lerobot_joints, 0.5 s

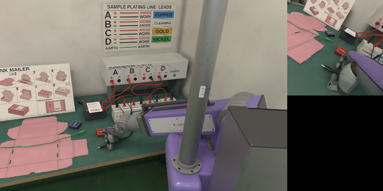R joints -59 65 14 -22 -31 55, 356 477 10, -12 19 -97, 92 39 -4, 6, tips 17 30 104, 18 67 105, 7 36 87, -8 31 78, -18 32 70. Torso joints 669. Base. Camera -611 324 819, 88 -1 -47, 2 -100 5
{"j1.pos": -58.5, "j2.pos": 64.6, "j3.pos": 14.4, "j4.pos": -21.6, "j5.pos": -30.9, "j6.pos": 55.1, "grip.pos": 7, "thumb_x.pos": 17.3, "thumb_y.pos": 30.0, "thumb_z.pos": 104.2, "index_x.pos": 17.8, "index_y.pos": 66.6, "index_z.pos": 104.7, "middle_x.pos": 6.7, "middle_y.pos": 36.1, "middle_z.pos": 86.8, "ring_x.pos": -8.3, "ring_y.pos": 31.2, "ring_z.pos": 78.3, "little_x.pos": -18.2, "little_y.pos": 32.2, "little_z.pos": 70.4, "t1.pos": 668.8, "forward.pos": 0.0, "left.pos": 0.0, "turn_left.pos": 0.0}

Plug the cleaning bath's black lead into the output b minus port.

{"j1.pos": -59.9, "j2.pos": 64.1, "j3.pos": 22.9, "j4.pos": -22.1, "j5.pos": -30.3, "j6.pos": 56.7, "grip.pos": 7, "thumb_x.pos": 17.3, "thumb_y.pos": 29.9, "thumb_z.pos": 104.2, "index_x.pos": 17.6, "index_y.pos": 67.0, "index_z.pos": 104.5, "middle_x.pos": 6.7, "middle_y.pos": 36.2, "middle_z.pos": 87.0, "ring_x.pos": -8.3, "ring_y.pos": 31.1, "ring_z.pos": 77.9, "little_x.pos": -17.5, "little_y.pos": 32.4, "little_z.pos": 70.9, "t1.pos": 668.8, "forward.pos": 0.1, "left.pos": -0.1, "turn_left.pos": 0.0}
